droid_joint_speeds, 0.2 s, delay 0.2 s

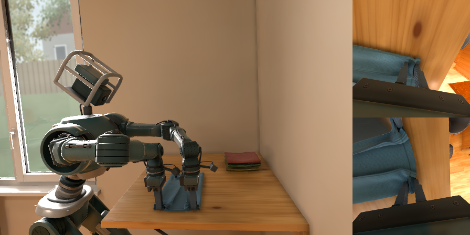R joints 100 38 -109 127 -93 75 -92, 345 -118 17, 4 0 -100, 0 -100 0, 17. L joints 90 -8 -97 62 92 -83 -109, 475 -111 17, 2 0 -100, 0 -100 0, 17. Torso joints 266. Base. Camera 577 -1059 451, -15 98 -11, 99 15 -6

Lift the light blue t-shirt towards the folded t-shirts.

[0.00, 0.00, 0.00, 0.00, 0.00, 0.00, 0.00, 0.85, 0.00, 0.00, 0.00, 0.00, 0.00, 0.00, 0.00, 0.87, 0.000, 0.000, 0.000, 0.00]
